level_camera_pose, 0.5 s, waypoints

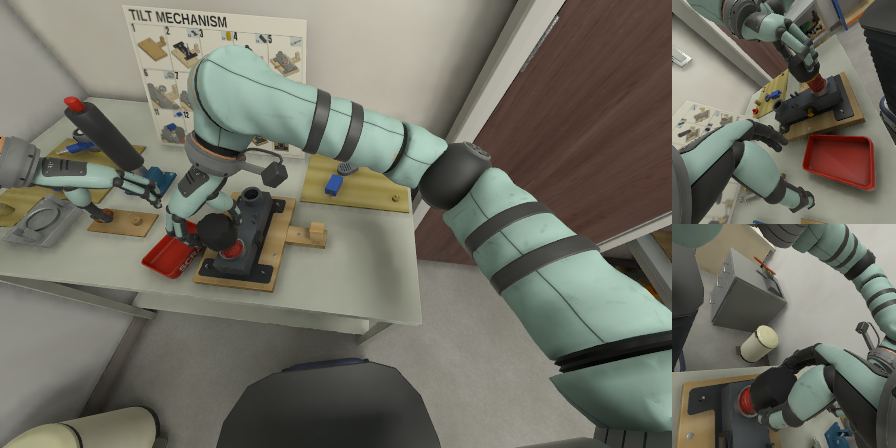R -179 308 179, -1 100 0, -84 -1 -55, 52, tips 13 7 105, 20 71 105, 6 71 106. L -349 330 230, 0 100 0, -88 0 -48, 65, tips 13 -1 105, 20 -78 106, 5 -78 105. Base. Head -6 42. Camera 440, 3 85 53, 100 -3 0
R455577295499600500416499445052t500500500i500500500m500500500 L413582308500600500412500452065t500500500i500500500m500500500 B500500500 E500500

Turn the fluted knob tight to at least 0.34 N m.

R456577295500600500402500519032t500518498i499490499m499490498
